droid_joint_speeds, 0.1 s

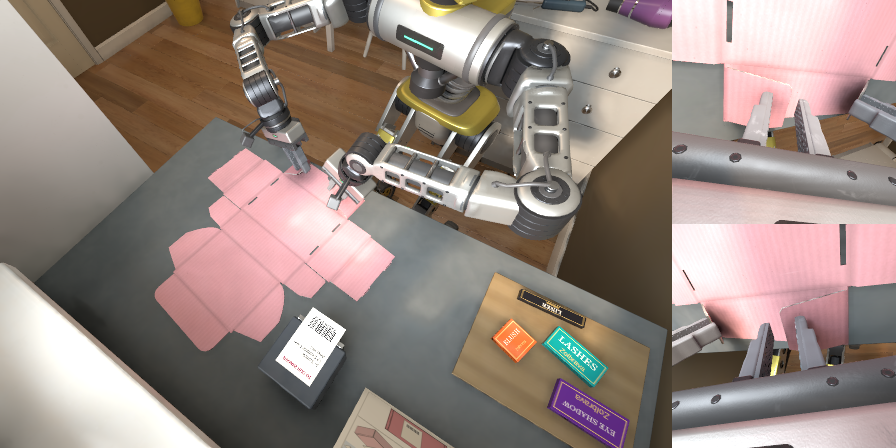R joints 67 49 -71 114 -91 77 -121, 393 -105 810, -2 40 -91, 5 -91 -40, 25. L joints 88 35 -96 113 -91 60 -100, 386 15 808, 2 -40 -92, 5 -91 40, 26. Torso joints 290. Base. Camera 695 360 1459, -32 -38 -87, -70 71 -5

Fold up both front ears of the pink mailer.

[-0.21, 0.01, -0.05, -0.03, -0.12, -0.27, -0.08, 0.78, -0.20, -0.02, -0.04, -0.11, -0.11, -0.23, -0.08, 0.77, 0.000, 0.000, 0.000, 0.00]
